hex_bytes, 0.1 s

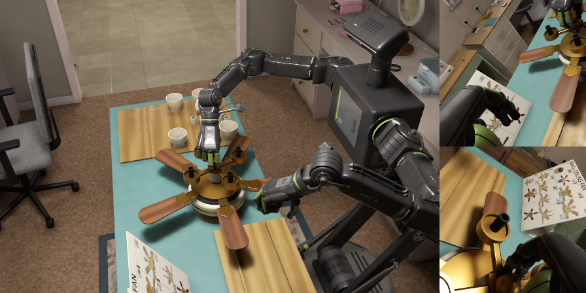R -54 1008 1161, 0 100 1, -6 1 -100, 20, tips 14 27 124, 25 62 125, 6 63 125, -10 40 63, -21 39 57. L 118 852 784, 0 100 1, 92 0 -39, 49, tips 15 -15 124, 24 -78 125, 6 -79 126, -9 -40 66, -22 -39 60. Base. Camera 1220, -2 63 78, 100 4 0

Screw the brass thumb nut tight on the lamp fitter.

8008008007F48079DCF157FC7E08188008008008008008008017FF7F48008008008008008008008008007E6800800800800800800800800800800800800800800800800800800
